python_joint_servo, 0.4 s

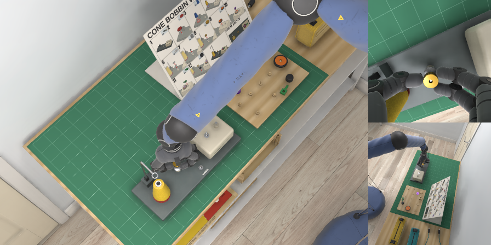R joints 112 3 -138 83 -45 27 -45, 866 27 910, 0 0 -100, -81 -59 0, 19, tips 0 -22 158, 15 20 160, -15 18 159. Torso joints 717. Base. Camera 603 506 2366, 18 -39 -90, -95 -30 -6
arm.servo_j([1.961, 0.047, -2.417, 1.443, -0.789, 0.471, -0.782])
arm.gripper.move(0.019)
arm.move_thumb(0.000, -0.022, 0.158)
arm.move_index(0.015, 0.020, 0.160)
arm.move_middle(-0.015, 0.018, 0.159)
torso.move(0.717)
base.move(0.000, 0.000, 0.000)

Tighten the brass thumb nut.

arm.servo_j([1.977, 0.032, -2.452, 1.449, -0.745, 0.489, -1.286])
arm.gripper.move(0.016)
arm.move_thumb(0.000, -0.020, 0.158)
arm.move_index(0.015, 0.017, 0.160)
arm.move_middle(-0.015, 0.016, 0.160)
